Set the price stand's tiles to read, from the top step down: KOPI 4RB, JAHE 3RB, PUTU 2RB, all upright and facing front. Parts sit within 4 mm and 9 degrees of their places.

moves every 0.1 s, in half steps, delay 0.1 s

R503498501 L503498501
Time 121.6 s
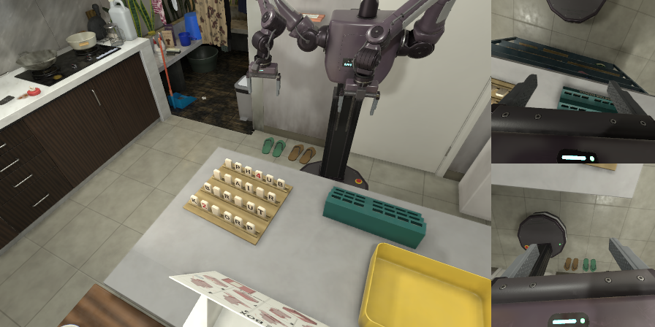C544 R510656519500600500404500529110e513571593 L599664486500600500596500471110e665554512

R503492503 L503494501
R503480503e500480496 L503480503e497484499
R503462503e500464496 L503464503e497466499
R503452503e500456496 L503452503e497458499
R503450501e500456496 L503450503e500458500
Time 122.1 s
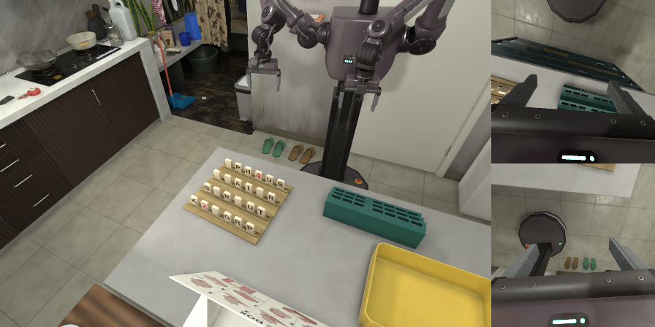C544 R510650519500600500404500529110e513567594 L599659486500600500596500471110e665550513

R503454501e500456496 L503454501e497460499
R503464501e497460495 L503466501e494462496
R503478501e495470494 L503480501e490470492
hold
hold
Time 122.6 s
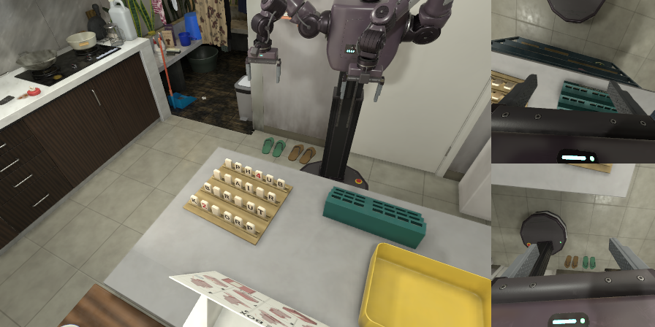C544 R510641519500600500404500529110e513556593 L599649486500600500596500471110e665539512

hold
R503496503
hold
B502499497
B507495489
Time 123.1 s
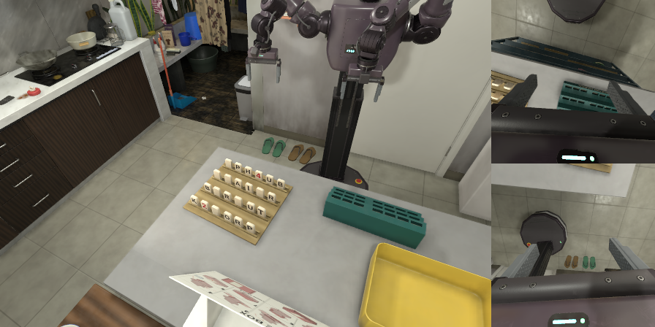C544 R510641519500600500404500529110e513556593 L600649486500600500596500471110e665539512

B515490477
B524484465
B531478455
B536474446
B541470438
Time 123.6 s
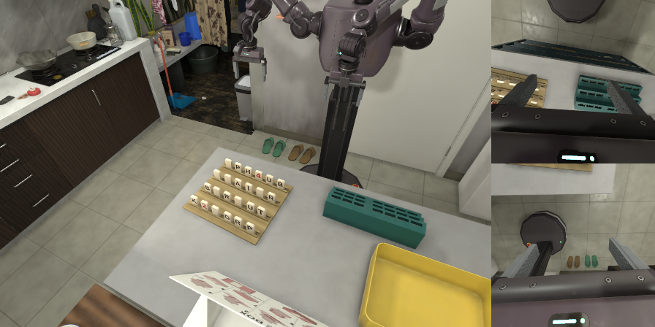C544 R493641524500600500408500540110e505556597 L578649481500600500592500460110e648539501

B544467432
B547465427
B547464425
B548464425
B547465428
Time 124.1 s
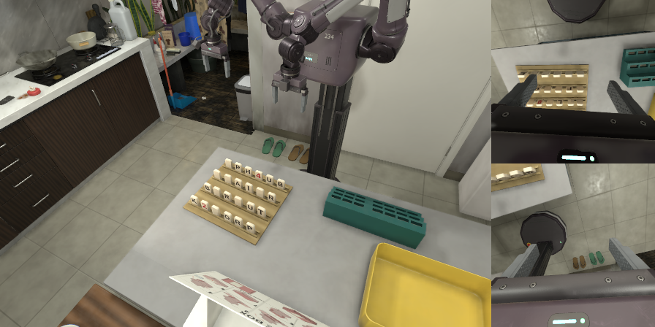C544 R457641545500600500423500563110e490556611 L527649481500600500577500437110e602539481

B544468432
B540470437
B535474445
B530479455
B523484465
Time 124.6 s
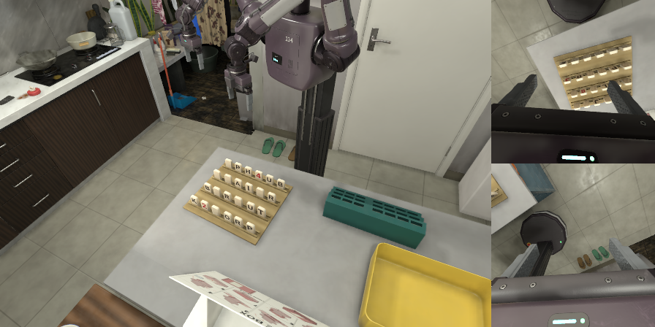C544 R430642571500600500440500580110e478556628 L483650492501600500560500420110e555539474

B516489476
B508495488
hold
hold
hold
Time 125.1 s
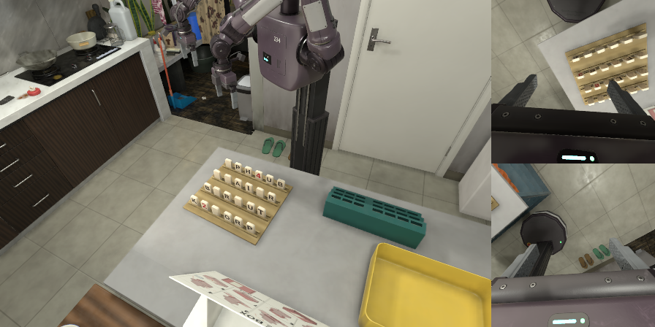C544 R425641578500600500445500584110e476556634 L473649496500600500555500416110e540539474

hold
hold
hold
hold
hold
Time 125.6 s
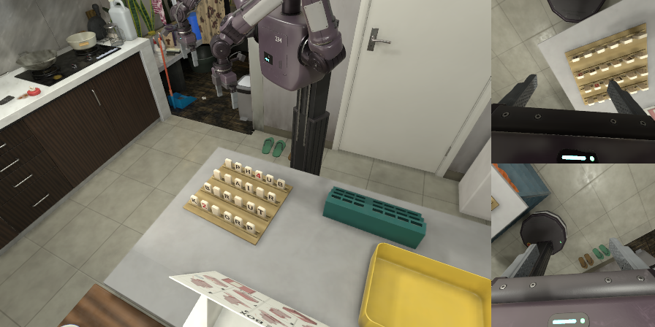C544 R425642578500600500445500584110e475556633 L473650496501600500555500416110e539539474

L505498497500500500460
L502504495500496500460
L494514487500488500460e479516479
R500500500 L480536467502470499460e461532459
L469556446505452497460
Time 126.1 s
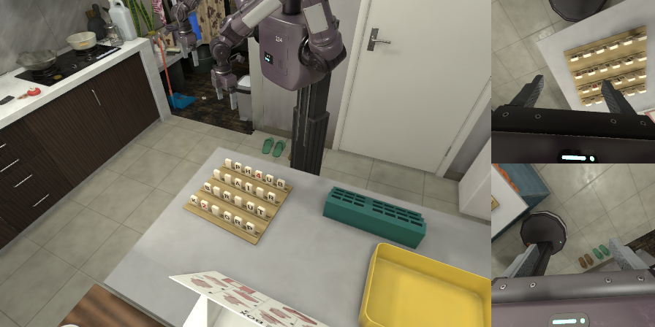C544 R426641578500600500445500584110e475556634 L472651495501600500558500419090e538541472

L460572428507436497460
L454582420505428497460e439578429
L452586416505426497460e445606409
L451586417506424499500e456622406
L451586417506422499500e468630418
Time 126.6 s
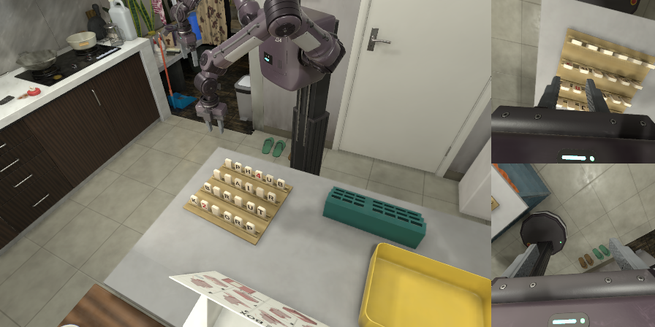C544 R425641578500600500445500584110e475556634 L459674473502600507596500473032e523560454

L451584417505424502500e477628436
L451586417505424502500e481618458
L449586418505424502500
L450584420506426504500
L449580422505430506500
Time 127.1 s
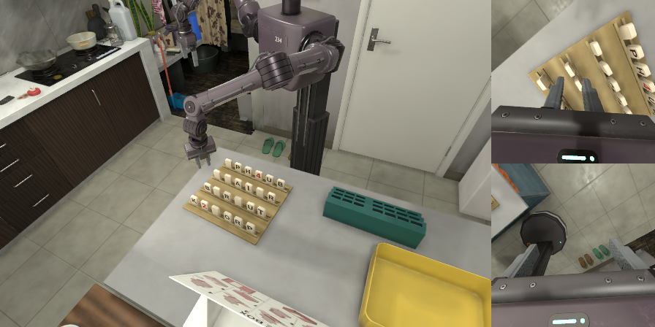C544 R425641578500600500445500584110e476556634 L444698451495599512590499544028e517592439

L455572431503436507500
L461562445503446507500
L471546461504460509500
L481532473504472509500
L489514485501484506500
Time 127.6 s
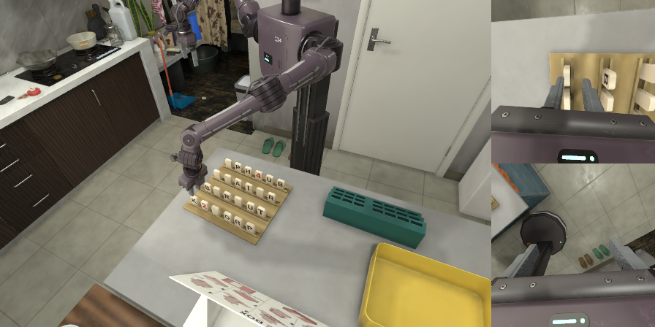C544 R425641578500600500445500584110e476556634 L434716435484598512557499582028e512612441

L496504495499492503500
L500500500
hold
hold
hold
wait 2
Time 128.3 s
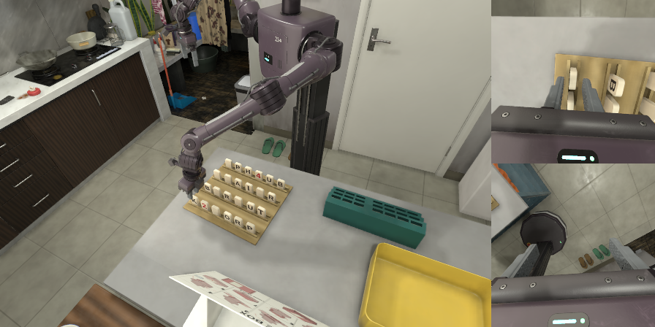C544 R425641578500600500445500584110e476556634 L433718434482598511553500585028e512614441

L506496499
L507494501
hold
L504498500
hold
L504502500
L503510501
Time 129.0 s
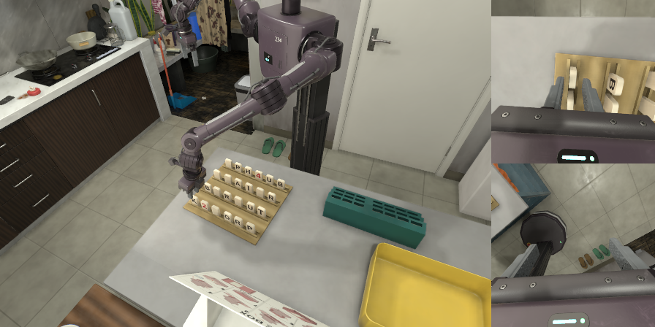C544 R425641578500600500445500584110e476556634 L433717434482598511553500585028e513614441

L501522502
L500530500
L502534499500500500472
L503528501
L503518503
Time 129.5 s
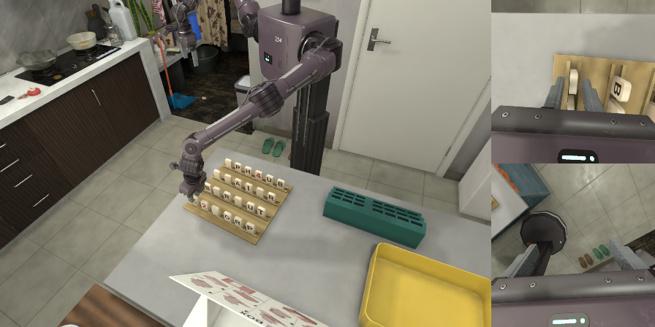C544 R425641578500600500445500584110e476556634 L433724433482598511553500585028e510619444

L504506500
hold
hold
hold
hold
L504478500
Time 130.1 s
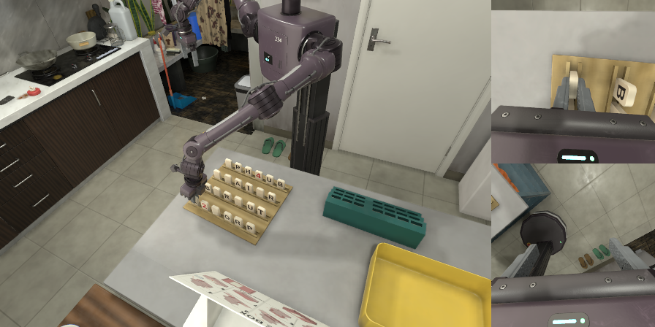C544 R425641578500600500445500584110e476556634 L433727434482598511553500585011e510621445

L504456500
L505442497
L511438499
L530440493
L554448488500498500500
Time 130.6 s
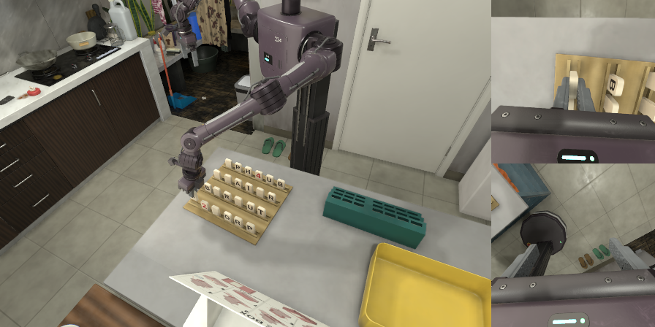C544 R425641578500600500445500584110e476556634 L433715434482598511553500585011e513613440

L587460479502490499500
L615472471502484499500
L631480468501474502500
L635486468500462500500
L637490467502450499500
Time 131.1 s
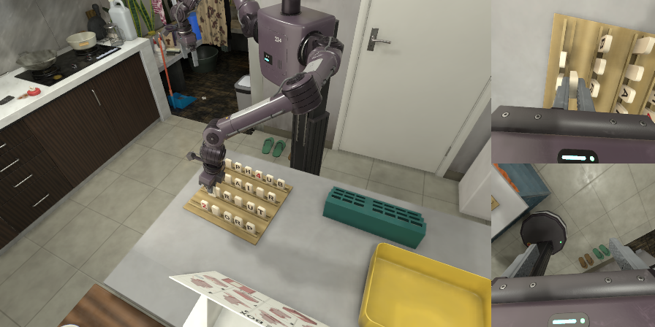C544 R425641578500600500445500584110e476556634 L458706427480598508541501591011e539603423

L635492468502440499500
L636496466502432499500
L636498466500426500500e629506507
L638498465499422498500
L636496466502422499500
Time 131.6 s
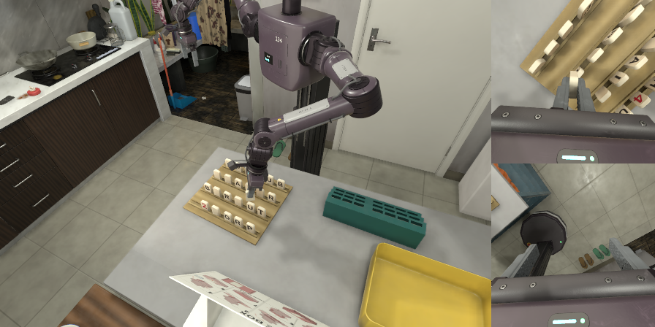C544 R425641578500600500445500584110e475556634 L495704418479598496483500599011e577604418

L636496466502422499500
L639496467499422498500
L639496467499422498500
L639496467500422500500e593528572
L637494467500422500500e581530575
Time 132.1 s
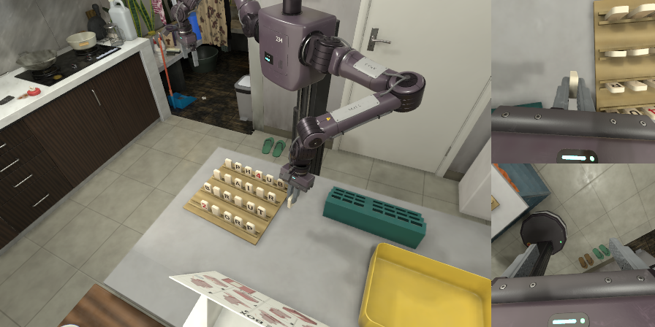C544 R426641578500600500445500584110e475556634 L529703409486598484425500566011e611610432

L638494469500422500500e569518574
L639494471501422497500e553498562
L640494470501422497500e542482553
L638494469499422498500e532476545
L639496471500422500500e525474539
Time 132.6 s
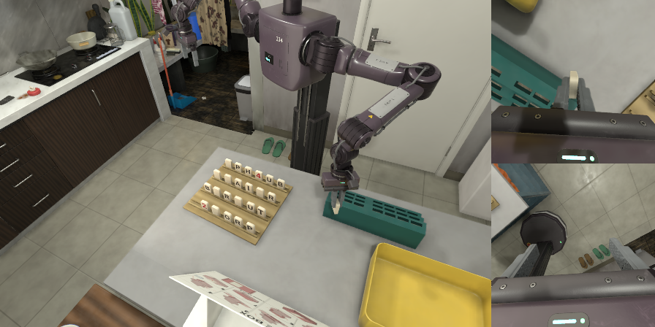C544 R426641578500600500445500584110e475556633 L571701399501598480401499489011e629612451

L639496471500426500500e520480533
L637498472499430498500e514492525
L632500472499436498500e507498515
L627502474500446500500e505488506
L615504478500458500500e498480496
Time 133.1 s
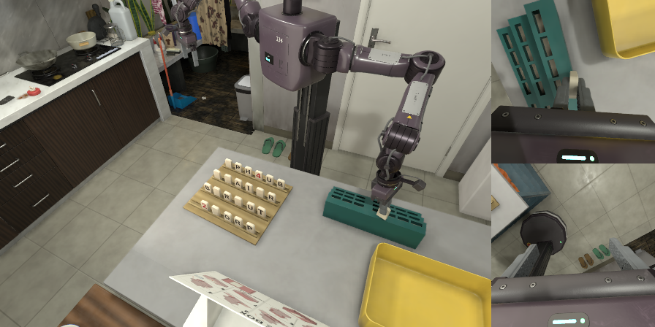C544 R426641578500600500445500584110e475556633 L609701391514598486430500428011e634608460

L595506482499470498500
L571506487499480498500
L547506492500488500500
L527504496
L512502501
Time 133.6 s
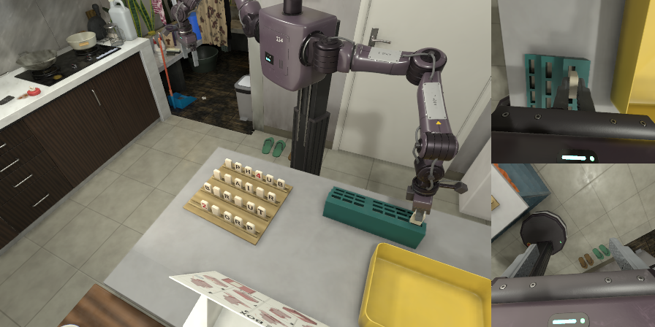C544 R426641578500600500445500584110e475556633 L632703386518598490452500412011e634606458

L503500503
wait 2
L501498502
hold
L499498503
L498496505
hold
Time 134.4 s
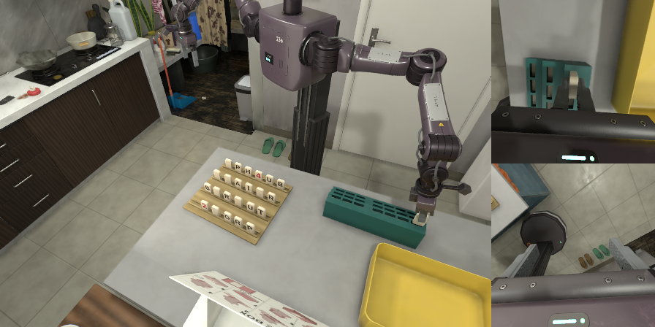C544 R426641578500600500445500584110e475556633 L634704385518598491452500412011e633606458

hold
hold
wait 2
L498500505
hold
hold
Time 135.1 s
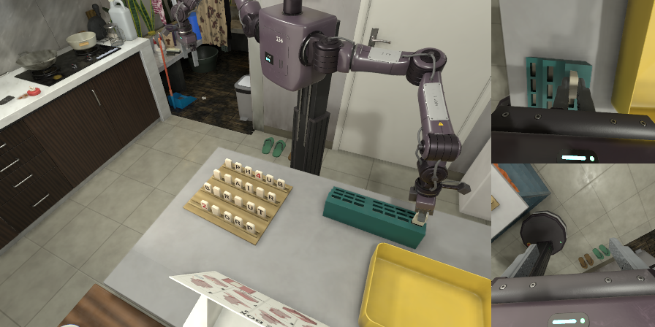C544 R426641578500600500445500584110e475556633 L634704386518598491452500412011e634606459

hold
L501500502
L501504502
L501506502
L501506502
L499508503
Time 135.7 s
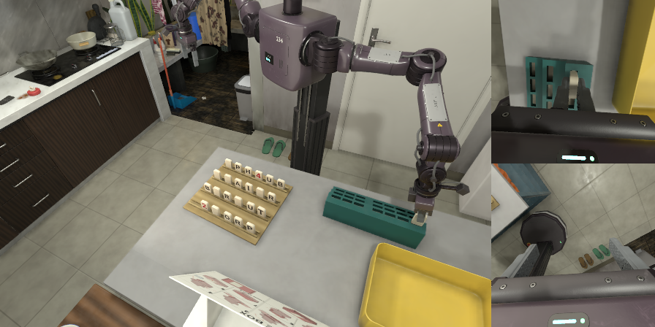C544 R426641578500600500445500584110e475556633 L634705386518598491452500412011e634606458

L499508503
L501508502
L501508502
hold
L502500504
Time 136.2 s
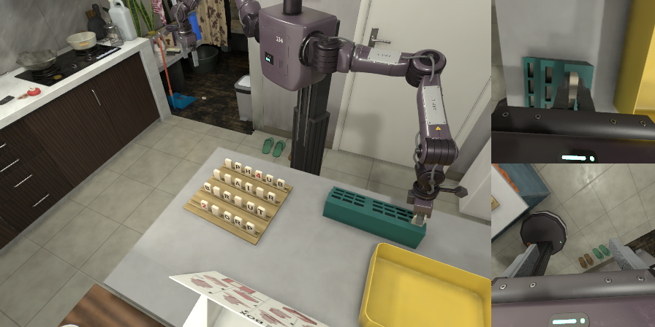C544 R426641578500600500445500584110e475556633 L634708386518598491452500412011e633607457

hold
hold
hold
L499498503500500500517
hold
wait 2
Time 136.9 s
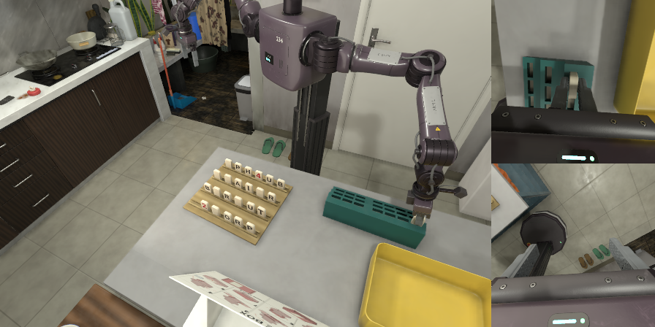C544 R426641578500600500445500584110e475556633 L633708386518598491452500412022e633607457

hold
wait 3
L501488502
L501478502
L502472504e506500513
L497470503499500503500
